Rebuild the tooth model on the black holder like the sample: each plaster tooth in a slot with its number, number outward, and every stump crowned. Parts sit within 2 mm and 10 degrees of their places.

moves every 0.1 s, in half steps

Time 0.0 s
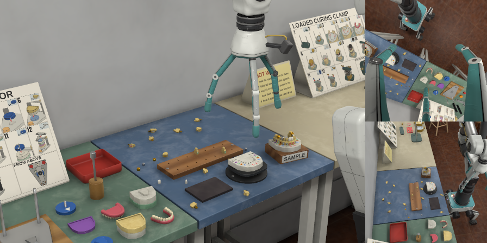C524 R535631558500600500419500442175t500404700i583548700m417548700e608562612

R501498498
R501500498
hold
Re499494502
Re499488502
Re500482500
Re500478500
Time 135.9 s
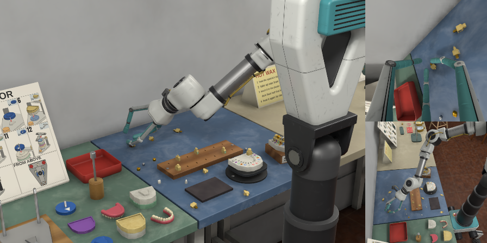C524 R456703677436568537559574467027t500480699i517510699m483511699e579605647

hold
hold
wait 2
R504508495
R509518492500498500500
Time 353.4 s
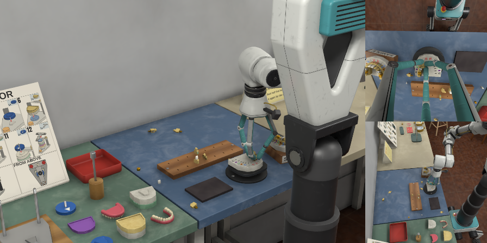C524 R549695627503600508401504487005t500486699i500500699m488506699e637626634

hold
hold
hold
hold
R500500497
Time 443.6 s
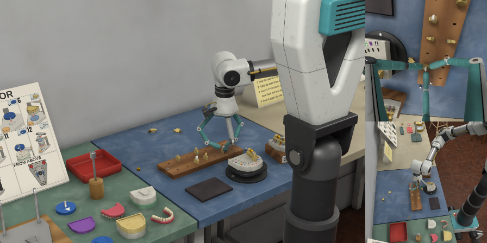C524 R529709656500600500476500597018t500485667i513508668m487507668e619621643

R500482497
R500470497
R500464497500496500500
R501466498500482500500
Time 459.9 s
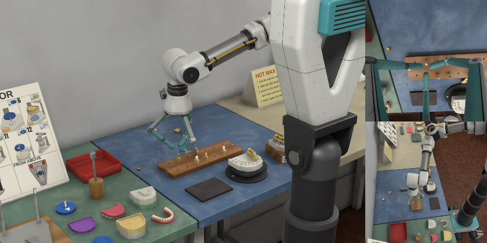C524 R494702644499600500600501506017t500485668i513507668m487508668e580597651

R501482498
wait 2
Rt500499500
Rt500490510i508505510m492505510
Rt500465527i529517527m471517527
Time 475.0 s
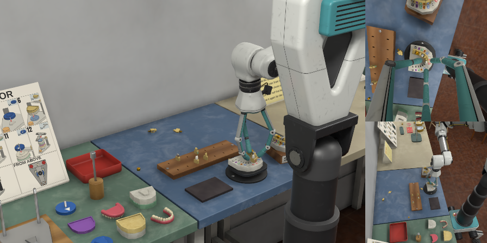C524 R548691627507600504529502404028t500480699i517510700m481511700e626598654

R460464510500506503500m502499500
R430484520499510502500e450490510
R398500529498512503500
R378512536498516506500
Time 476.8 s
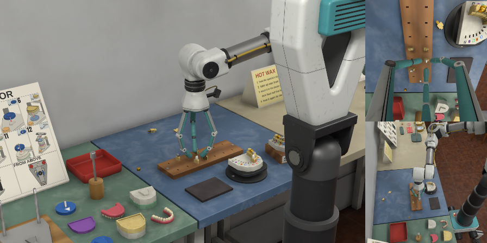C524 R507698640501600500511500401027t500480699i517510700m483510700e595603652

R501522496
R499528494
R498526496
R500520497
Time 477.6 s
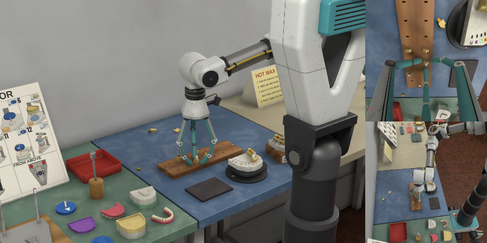C524 R508704640501600500511500401027t500480699i517510700m483510700e595606651

hold
Rt500504501i496497500m505497500
hold
R500498497t500505500i495497500m505497500
Rt500506500i495497500m505497500
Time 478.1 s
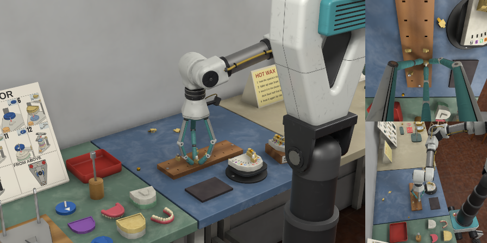C524 R508704639500600500511500401016t500485700i513507700m488507700e595606651

Rt500506500i495497500m505497500
Rt500500499i500500499m505497499
Rm505497500
Rt500500499i500499499m505497500
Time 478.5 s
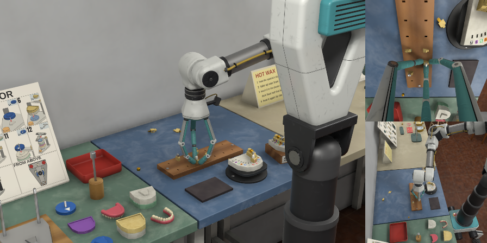C524 R508704639501600500511500401011t500485699i513508699m495503700e595606651

Rm501500500
Rt500505499i494496498m504498498
Rt500509497i488493496m509495495
hold
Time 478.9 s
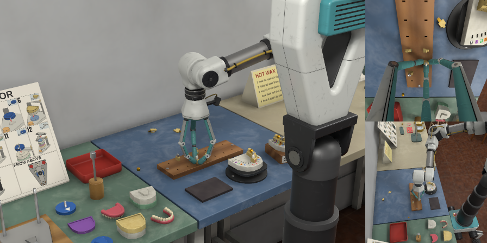C524 R508704639501600500511500401007t500487699i510508699m497502698e595606651

Ri490493496
Rt500506498i493493497m504497498
Rt500504499i495494498m503498499
hold
hold
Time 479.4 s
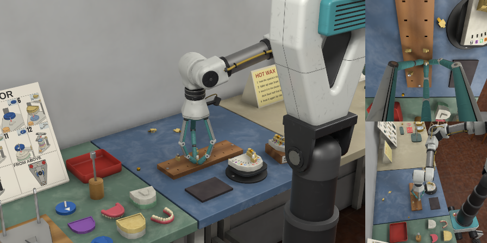C524 R508704639501600500511500401007t500486699i511508699m497502699e595606651

R500492497
R500488497
R500480497
R498474496
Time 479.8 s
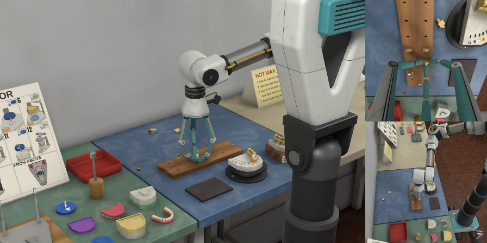C524 R507703639500600500511500401007t500486699i511508699m497502699e595605651

R487472488501500498500t500505498i495493497
R471474476502500497500
R447478458504500495500e434494488
R431486446505500494500
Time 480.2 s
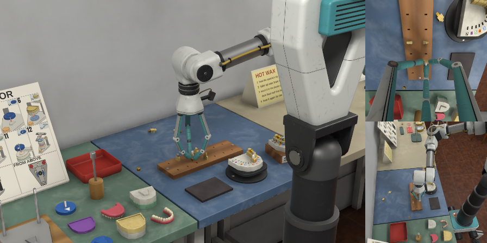C524 R502699636502600501511500401007t500486699i511507699m497502698e590604651

R432494444508500493500
R443502453
R466502469t500506498i494493497m503498499
R482502484501500498500
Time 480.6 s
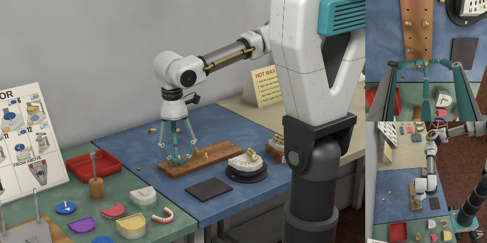C524 R494699629505600503511503401007t500486699i511507699m497502699e578605647

Rt500507498i493493497
Ri493492497m503497498
hold
hold
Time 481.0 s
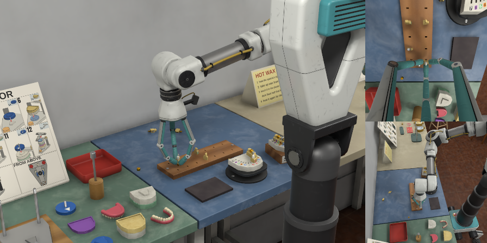C524 R493699629505600503511503401007t500486699i511507699m497501698e576605646

hold
R501502498
R501506498499500502500
R501512498
R501512498
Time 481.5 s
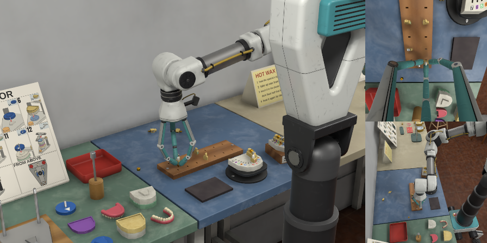C524 R493700629505600503511502401007t500486699i511507699m497501698e577606646

R500510497
R500508497t500508498i492491496m503498499
R500506497
R500504497
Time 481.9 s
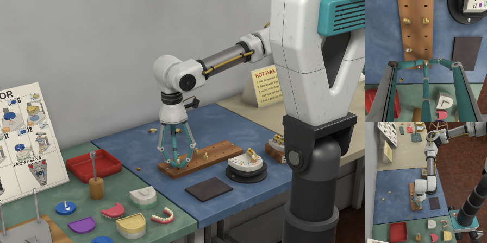C524 R493702629505600503511502401007t500486699i511507699m497501698e577607646

R500502497
hold
hold
Rm504497499
hold
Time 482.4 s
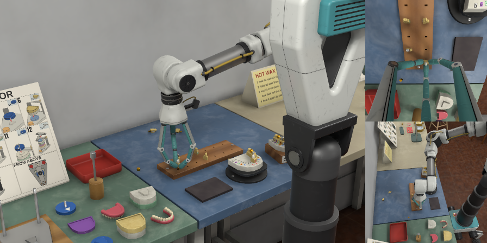C524 R493702629505600503511502401007t500486699i511507699m497501699e577607646

hold
R500498497
R501494498
hold
hold
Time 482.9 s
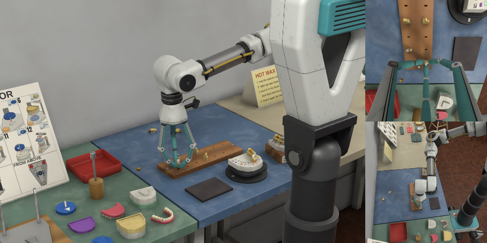C524 R493702629505600503511502401007t500486699i511507699m497501699e577607646

R501498498
R501500498
R501502498i492490496m503498498
R500502497
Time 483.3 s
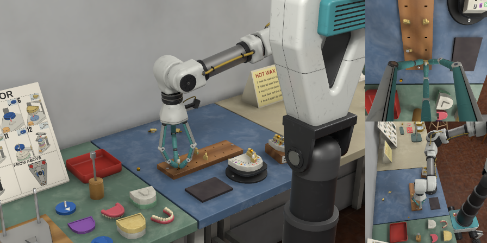C524 R494702629505600503511502401007t500486699i511507699m497501699e577607646

R500502497
hold
hold
Rm502498499
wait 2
R500498497
R500494497
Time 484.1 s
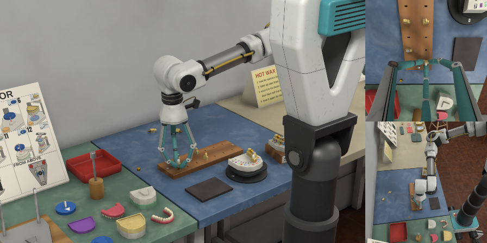C524 R494702629505600503511502401007t500486699i511506699m497501698e577607646

R498494496
R496494495
R496498495
R498500496
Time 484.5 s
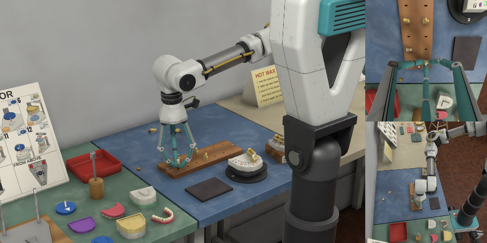C524 R493702629505600503511502401007t500486699i511507699m497501698e577607646

R498504499
hold
R500502497
hold
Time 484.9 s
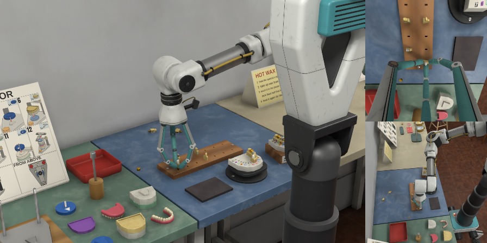C524 R493703629505600503511502401007t500486699i511507699m497501698e577607645

hold
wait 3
R500500497
R500502497
R500504497
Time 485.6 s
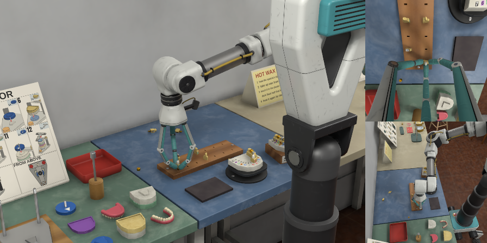C524 R493703629505600503511502401007t500486699i511507699m497501698e577607645

R500504497
R500504497
hold
hold
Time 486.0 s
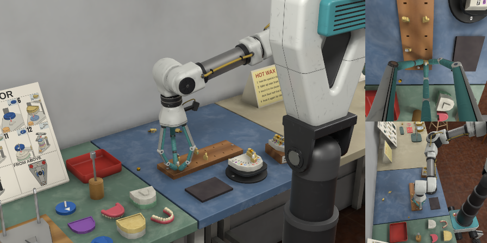C524 R493704629505600503511502401007t500486699i511507699m497501698e577608645

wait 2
Rt500504498i496495498m501499499
Rt500501500i500500501m500500501
Rt500499500i501500500m499500500
Rt500498500i501500500m499501500
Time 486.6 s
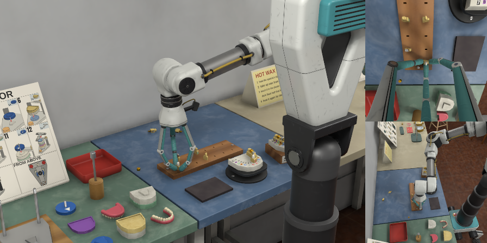C524 R493704629505600503511502401010t500485699i512508700m496502699e577608645

Rt500498500i502500499m498501499
Rt500497500i502501500m497502500
Rt500495500i505503500m491506501
Rt500497500i503502500m489507501
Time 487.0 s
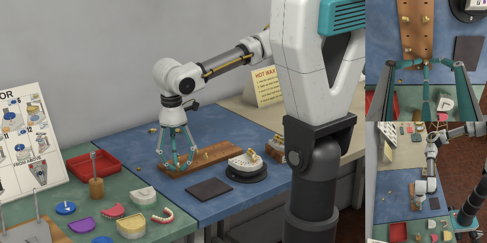C524 R493704629505600503511502401021t500480699i516509699m489506699e577608645

Rt500499500i502501500
Rt500501500
hold
Rm499500500
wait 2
R498490499
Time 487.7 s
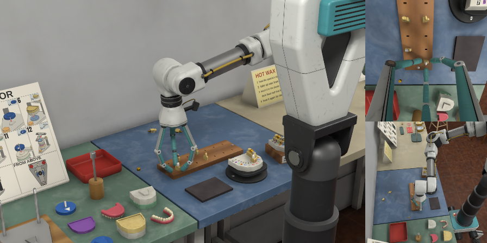C524 R493704629505600503511502401026t500480699i517510699m483510699e577608645

R498478499
R498464499
R501456498500502500500
R501460498500516500500
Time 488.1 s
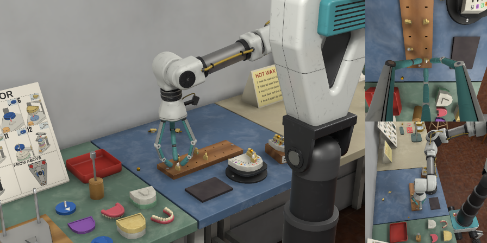C524 R493699629504600503511502401026t500480699i517510699m483510699e577606646

R503470500499532502500
R504482501500554503500
R506492499502572504500e517512500
R507498500502584504500
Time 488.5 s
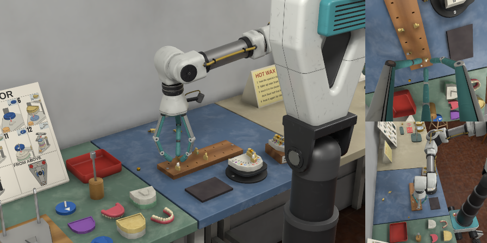C524 R494696629503600502480502402026t500480699i517510699m483510699e579606647

R508500503502588504500
R506502505499588504500
R508504503499586504500
R506508502499576504500
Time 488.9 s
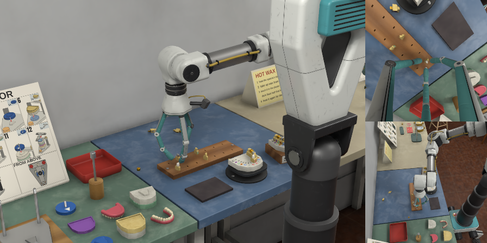C524 R495697630501600500435501424026t500480699i517510699m483510699e583610646

R504510501500562503500
R503508500499540502500
R501504498500520500500
hold
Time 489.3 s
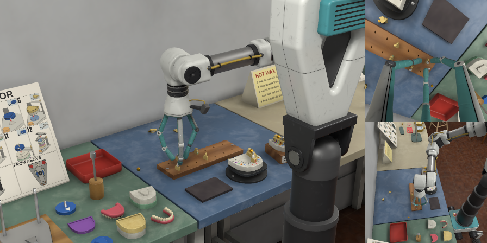C524 R495698631501600500420500440026t500480699i517510699m483510699e585614645

hold
R500498497
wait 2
R500510497
R500520497
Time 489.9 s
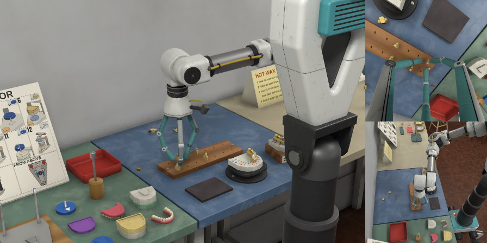C524 R495699631501600500420500440026t500480699i517510699m483510699e585614644

R500528497
R500526497
R500520497
R500514497
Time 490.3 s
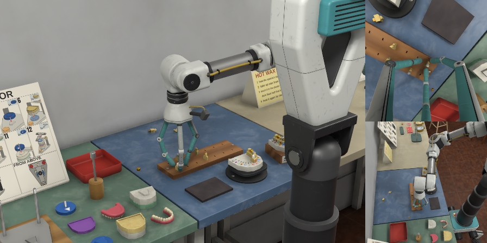C524 R495703631501600500420500440026t500480699i517510699m483510699e584616643

hold
R500502497
hold
Rt500502500i498499500m502499500
Rt500504500i496498500m504498500
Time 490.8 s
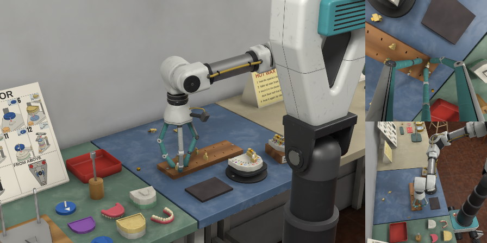C524 R495704630501600500420500440024t500482699i516509699m484509699e584616643

R500498497t500504500m504498500
Rt500504500i496498500m504498500
Rt500504500i496498500m504498500
Rt500504500i501500500m501500500
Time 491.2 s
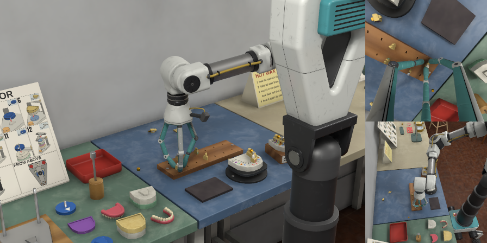C524 R495704630501600500420500440015t500487699i513507700m487507700e584616643

Rt500504501i501500500m500501500
Rt500504501
Rt500505500
Rt500506500
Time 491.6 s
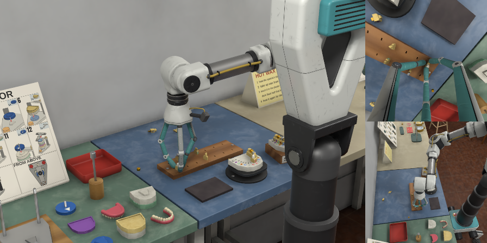C524 R495704630501600500420500440012t500493700i514508700m487508700e584616643

Rt500503499i496498499m504498499
Rt500505497i491495497m509494497
Rt500506497i489494496m511493496
Rm510495496
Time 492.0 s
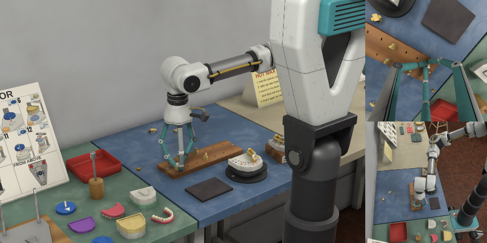C524 R495704630501600500420500440006t500497698i512505699m488505699e584616643

Ri490497497
Rm511497497
hold
Rt500503499
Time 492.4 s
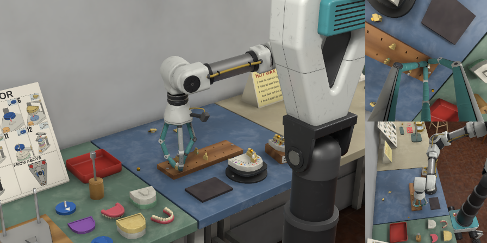C524 R495704630501600500420500440006t500498698i512505699m488505699e584616643

Rm511497496
R500496497
R500492497
R500486497m511498496
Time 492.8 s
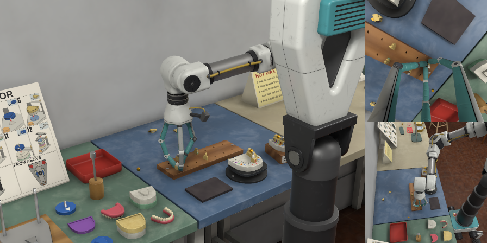C524 R495704630501600500420500440006t500497698i512505699m489505699e585616643

R500478497
R504472498500492500500
R511468496500478500500
R524468495500454500500t500502499i489497496m511497496e518470523
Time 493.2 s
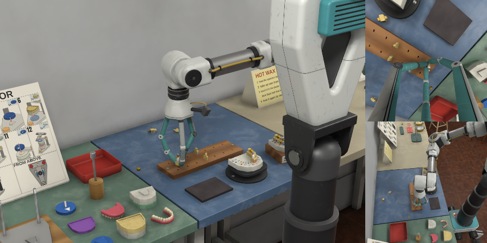C524 R496700630501600500424500435006t500498698i512505699m489506699e585614644

R538472493501430498500e526462529
R548474493500412497500
R556478492500402497500
R559478491500396497500
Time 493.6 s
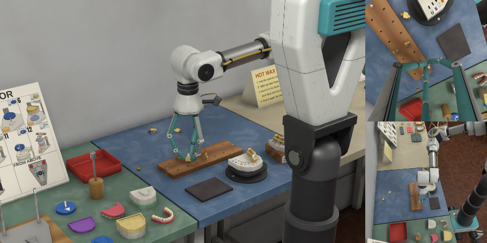C524 R504696630501600501464501407006t500497698i512505699m489506699e590608649

R562480491498396496500m512497496
R563482489498394496500
R563484492498396496500
R564484491498394496500
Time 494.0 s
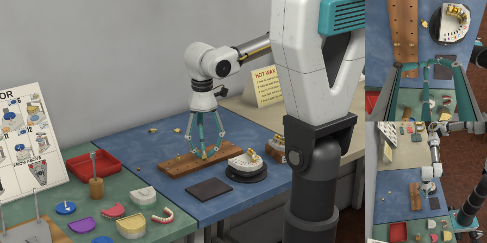C524 R515693628502600501523501403006t500497698i512505699m489506699e598602653

R564484491498396496500
R564486491496396495500t500501500i489497496e543456519
R563486489496396495500e544456518
R564486491496394495500e545456516
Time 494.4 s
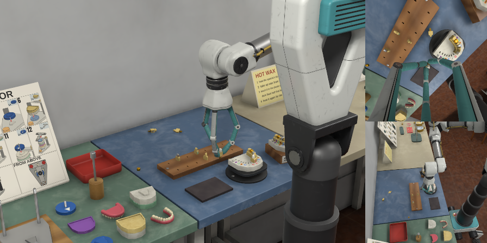C524 R525691627504600502574498432006t500497698i512505699m489506699e605595656

R564486491495394496500e548460513
R562486491495394496500e546460512
R562488491496396495500
R559490491496396495500
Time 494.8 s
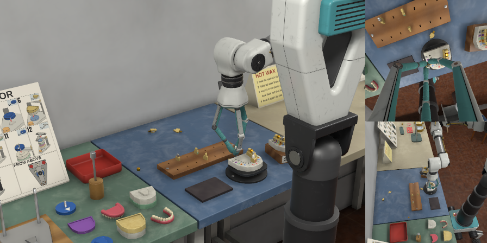C524 R536689626505600502599496486006t500497698i512505699m489506699e612589658

R557494490496398495500
R550500493495406496500i488498496
R540508493495422496500
R526510495497446498500
